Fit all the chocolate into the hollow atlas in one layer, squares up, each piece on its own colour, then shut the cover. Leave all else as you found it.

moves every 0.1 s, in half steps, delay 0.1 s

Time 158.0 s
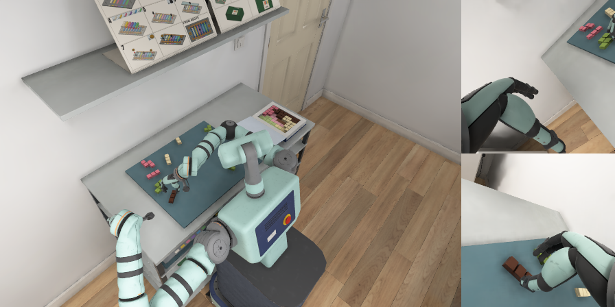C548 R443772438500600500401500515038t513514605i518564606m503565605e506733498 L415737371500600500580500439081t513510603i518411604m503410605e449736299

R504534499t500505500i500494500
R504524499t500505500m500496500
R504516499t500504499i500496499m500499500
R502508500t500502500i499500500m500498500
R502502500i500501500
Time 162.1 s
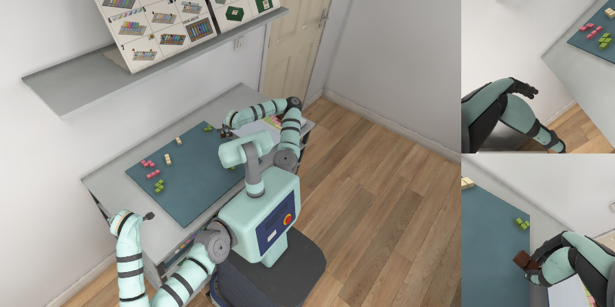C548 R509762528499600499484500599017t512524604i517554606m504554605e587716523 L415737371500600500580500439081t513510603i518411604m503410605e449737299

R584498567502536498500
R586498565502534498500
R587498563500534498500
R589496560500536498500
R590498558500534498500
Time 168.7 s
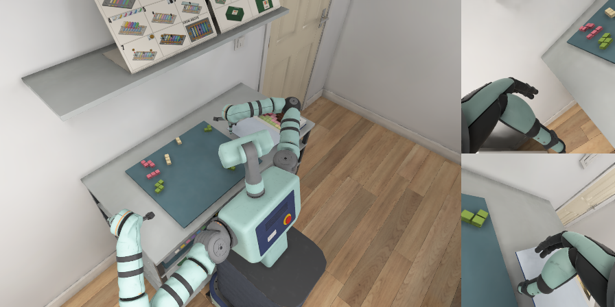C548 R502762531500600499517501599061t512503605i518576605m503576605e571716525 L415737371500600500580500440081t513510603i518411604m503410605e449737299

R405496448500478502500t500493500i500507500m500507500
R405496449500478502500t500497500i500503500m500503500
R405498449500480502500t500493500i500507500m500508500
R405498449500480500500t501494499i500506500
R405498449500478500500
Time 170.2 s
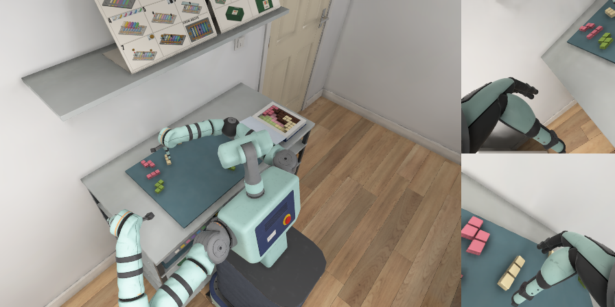C548 R429769494501600499465501594081t513492604i518585605m503587605e507731499 L415737371500600500580500440081t513510603i518411604m503410605e449737299

hold
R504498501
hold
hold
hold
R506496501
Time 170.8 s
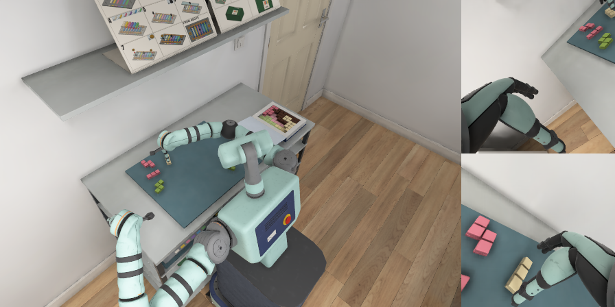C548 R428771494501600499464501593081t513492604i518585605m503587605e507732499 L415737371500600500580500439081t513510603i518411604m503410605e449737299

R508496503
hold
hold
hold
R502516498502498502500t500504501i500497500m500495500
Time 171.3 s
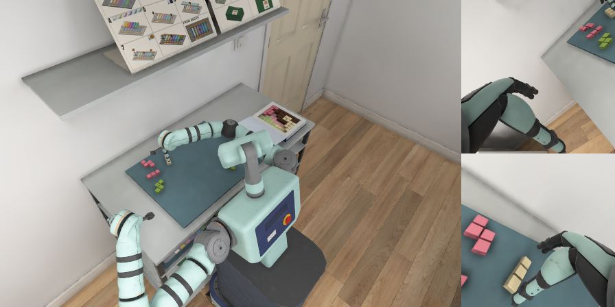C548 R429771494501600499464501593081t513492604i518585605m503587605e507732500 L415737371500600500580500439081t513510603i518411604m503410605e449737299

R503534496i500497500
R503534496i500498500
R502524498t500504500i500502499m500498500
R504514501i500503498
R504506501i500504498m500499500
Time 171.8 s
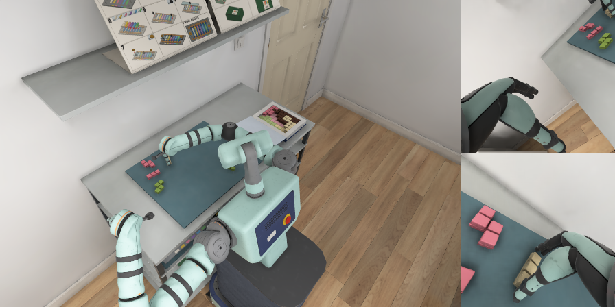C548 R429779494500600500464500593070t513497605i518579607m503581605e508737500 L415737371500600500580500439081t513510603i518411604m503410605e449737299

R504502501t500500501i500506499
Rt500497500i500506498
Rt500500499i500502499
Rt500501499i500498499m500497500
Rt500502499i500496500m500495500
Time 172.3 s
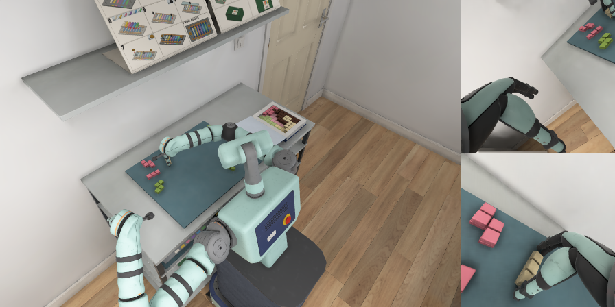C548 R429780494500600500463500593071t513498605i518582606m503580605e508737501 L415737371500600500580500439081t513510603i518411604m503410605e449737299

Rt500503500i500497500
Rt500505500i500496500m500495500
Rt500505500m500495500
R502496498t500499500i500497500m500500499
Rt500499500i500496500
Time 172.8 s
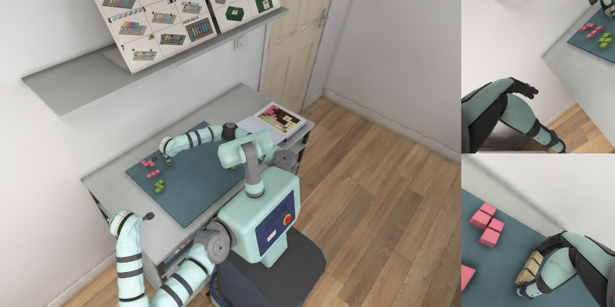C548 R429779494500600500463500593064t513500604i517576606m503576605e508737500 L415737371500600500580500439081t513510603i518411604m503410605e449737299

Rm500501500
Ri500501500
R504496501t500505500i500499500m500498500
Rt500506501
Ri500497500m500497500
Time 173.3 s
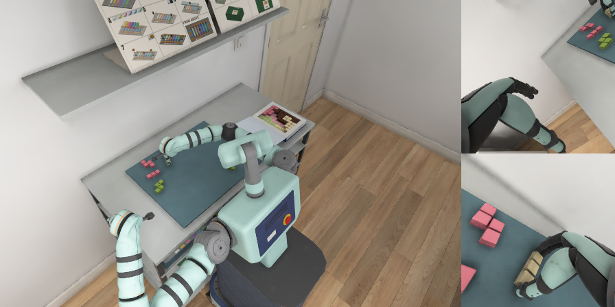C548 R429779494500600500463500593062t513501605i518576605m503576605e508737500 L415737371500600500580500439081t513510603i518411604m503410605e449737299

hold
Rt500505500i500497500
hold
R504492501
R504470501
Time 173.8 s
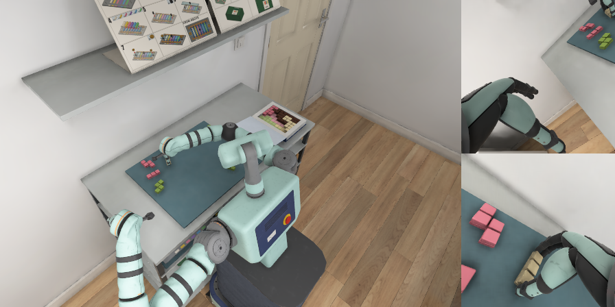C548 R429778494500600500463500593062t513501605i518575605m503575605e508737501 L415737371500600500580500439081t513510603i518411604m503410605e449737299

R510446502
R534434512500498500500
R560434526498494500500
R581448538496492497500
R594468544496492497500
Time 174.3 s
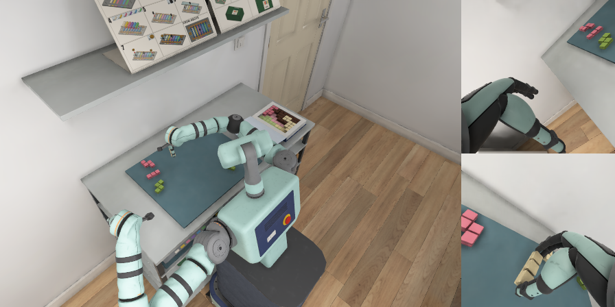C548 R440764499500600499460501592062t513501604i518575605m503575605e518728510 L415737371500600500580500439081t513510603i518411604m503410605e449737299

R600484545496492497500
R600490543496492497500
R600494543497492495500e591508548
R600498545497492495500
R600498547496492497500
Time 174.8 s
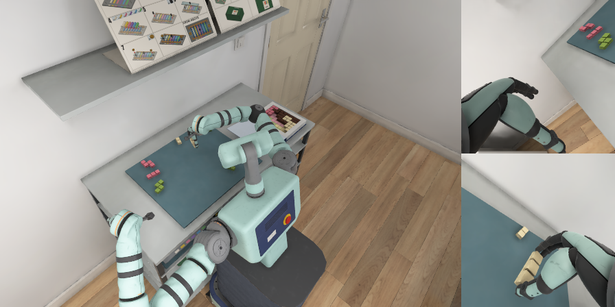C548 R467762511501600497453503588062t513501604i518575605m503575605e544728525 L415737371500600500580500439081t513510603i518411604m503410605e449737299

R602498546496490497500
R602498546497490495500
R600498545497492495500
R600498543497492495500
R600498545497492495500
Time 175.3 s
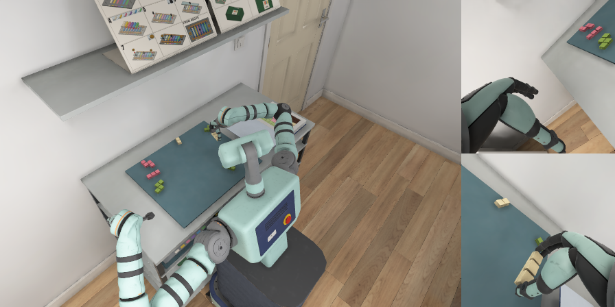C548 R494762523504600494445507583062t513501604i518575605m503575605e577728527 L415737371500600500580500439081t513510603i518411604m503410605e449737299

R600498545496490497500
R600498545498490498500
R598498543498492498500
R598498543497492495500
R598496543497492495500
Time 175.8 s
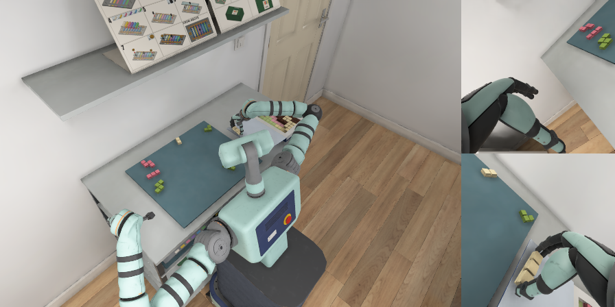C548 R525762536507599492438511577062t513501604i518575605m503575605e608716512 L415737371500600500580500439081t513510603i518411604m503410605e449737299

R598496545498492498500
R598496545498490498500
R598496543498490498500
R598498543498490498500
R598500545499490496500
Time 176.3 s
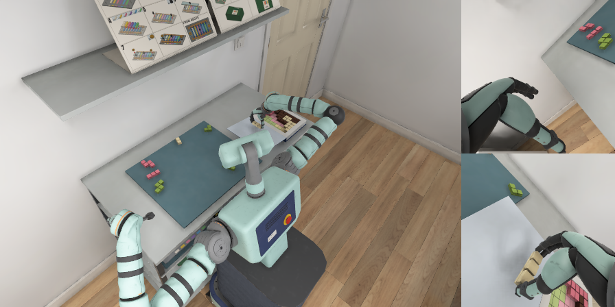C548 R549762547509599490432513572062t513501604i518575605m503575605e621703492 L415737371500600500580500439081t513510603i518411604m503410605e449737299

R596500545499490496500
R596504543499492496500
R591512538499492496500
R578520533499492496500
R551528523
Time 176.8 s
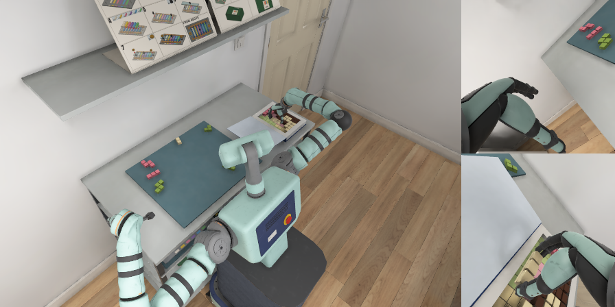C548 R574765558512599489427516566062t513501604i518575605m503575605e625705488 L415737371500600500580500439081t513510603i518411604m503410605e449737299

R527530511500496498500
R512516502500498498500
R504502499
hold
hold
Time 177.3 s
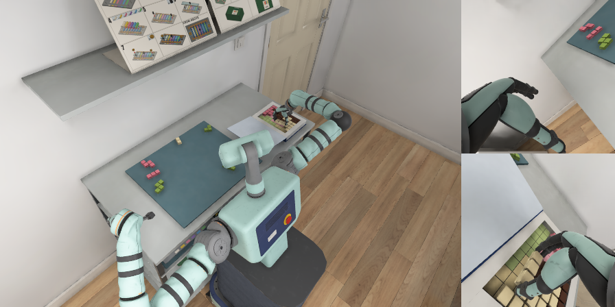C548 R578770559513599489426517565062t513501604i518575605m503575605e625706488 L415737371500600500580500439081t513510603i518411604m503410605e449737299

hold
hold
R498498498
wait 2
R500496498
hold
R500498498e504508503
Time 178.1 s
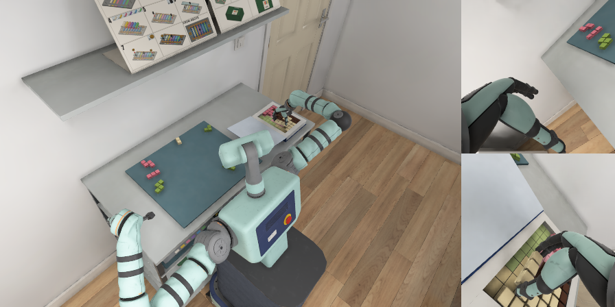C548 R577770559513599489426517565062t513501604i518575605m503575605e625706488 L415737371500600500580500439081t513510603i518411604m503410605e449737299

R501504496
R501512496500500498500
R501516496
R500516498
R502514498
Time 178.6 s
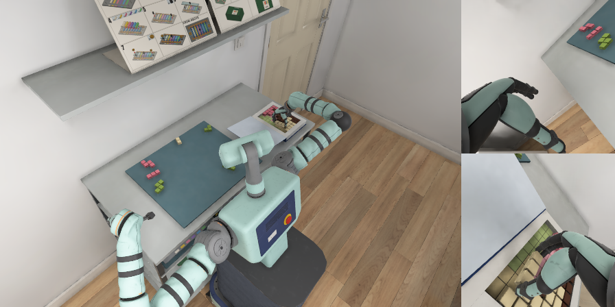C548 R577773559514598490426517565062t513501604i518575605m503575605e625707489 L415737371500600500580500439081t513510603i518411604m503410605e449737299

R504510499
R506504499
R509500497
R507498497
hold
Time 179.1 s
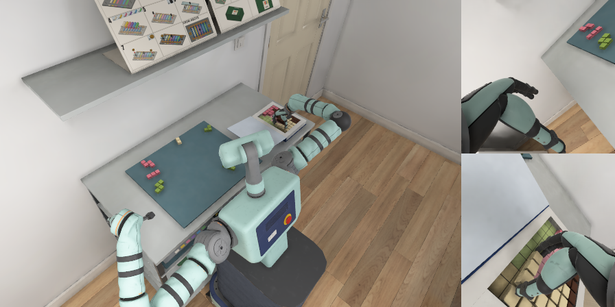C548 R578776559514598490426517565062t513501604i518575605m503575605e625707489 L415737371500600500580500439081t513510603i518411604m503410605e449737299

hold
hold
R502498498t500502500i500498500m500499500
Rt500501500i500500501m500499500
Rt500499500i500501500m500501500
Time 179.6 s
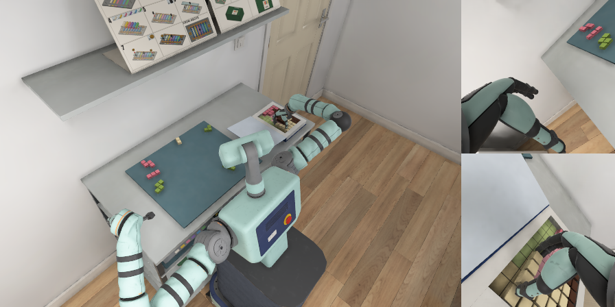C548 R579776559514598490426517565063t513501604i518576605m503575605e625707489 L415737371500600500580500439081t513510603i518411604m503410605e449737299

Rt500498500i500502500m500502500
Rm500502500
hold
Rt500501500i500502500m500502500
R505496495
Ri500501500
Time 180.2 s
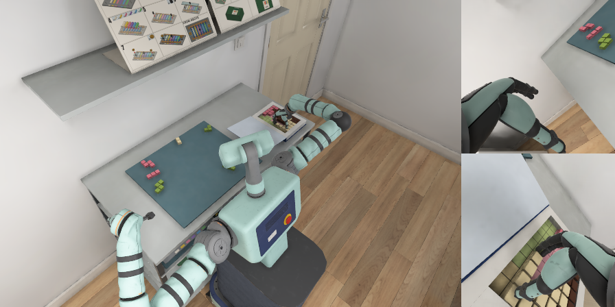C548 R579776559514598490426517565067t513499604i518578606m503578605e626707489 L415737371500600500580500439081t513510603i518411604m503410605e449737299

R503496496
R500496498
R498494502
R495488503
R497480504
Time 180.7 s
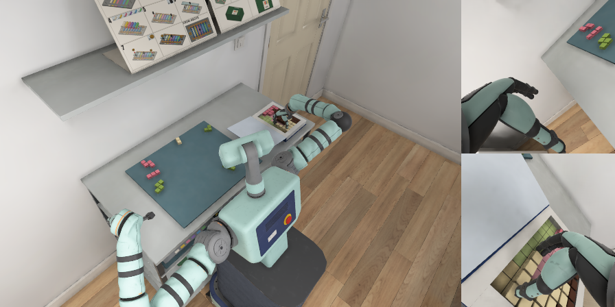C548 R579775559514598490426517565067t513500604i518579606m503579605e625707489 L415737371500600500580500439081t513510603i518411604m503410605e449737299

R500480500
hold
R500496498
hold
hold
R497472495500498500500
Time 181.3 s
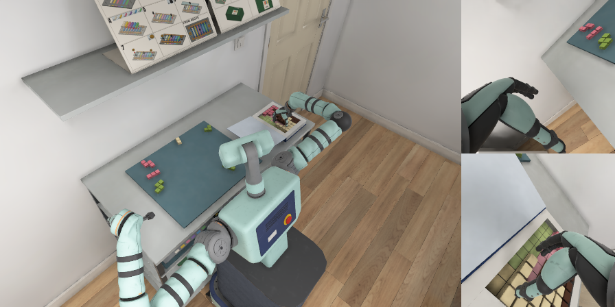C548 R578773559514598490426517565067t513500604i518579606m503579605e625707489 L415737371500600500580500439081t513510603i518411604m503410605e449737299

R486448489502496500500t500499500i500501500m500501500
R454450472502488502500
R425466453502480502500t500498500i500501500m500502500
R410480446502478502500t500499500i500501500
R406488444499476504500t500499500i500502500
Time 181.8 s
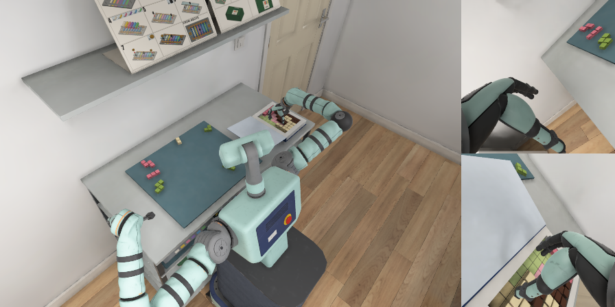C548 R566763552514599493419516557070t513498604i518580606m503580605e625705488 L415737371500600500580500440081t513510603i518411604m503410605e449736299

R404494443499476504500t500499500i500501500
R404498443501476504500i500501500m500502500
R406498444501476504500t500499500
R406498442499476504500t500498500i500501500
R404498441499474504500i500501500
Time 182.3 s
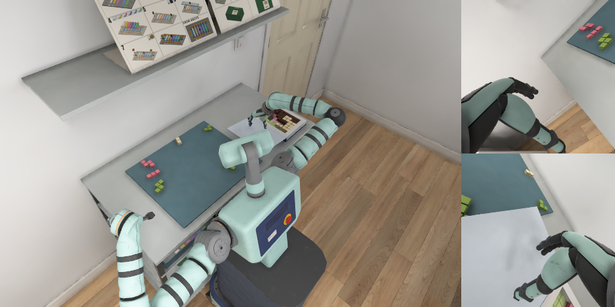C548 R536762536513599497407513535074t513496604i518582605m503582605e618708499 L415737371500600500580500439081t513510603i518411604m503410605e449737299

R404498443499474506500i500502500m500501500
R404498445499476506500i500501500
R406498444499476504500t500499500i500501500m500502500
R406496444501476504500e416546565
R406496444501476506500t500498500i500501500m500502500e407538555
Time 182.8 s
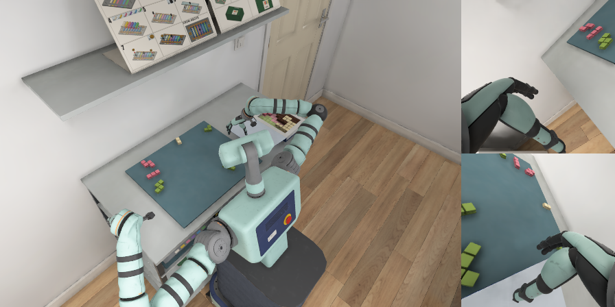C548 R509762521511599500401511512078t513494604i518584605m503584605e601720518 L415737371500600500580500439081t513510603i518411604m503410605e449737299

R406496444499476506500i500501500e399538548
R406498444499476504500i500502500m500502500e394534539
R406498444499476504500t500499500
R406496444499476504500t500499500
R408498444499476506500
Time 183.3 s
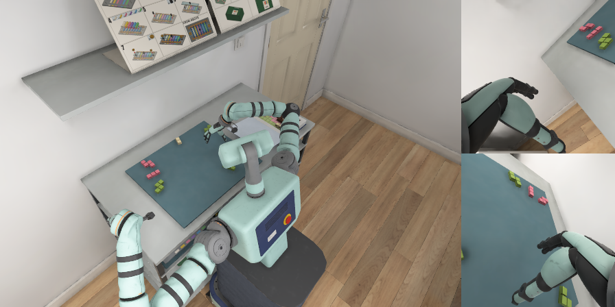C548 R482762506508600502401508489081t513492604i518586605m503586605e571729528 L415737371500600500580500440081t513510603i518411604m503410605e449737299

R408498444499476506500
R408498446499478504500
R408498446499478504500
R407498448499476506500
R407498448497476506500
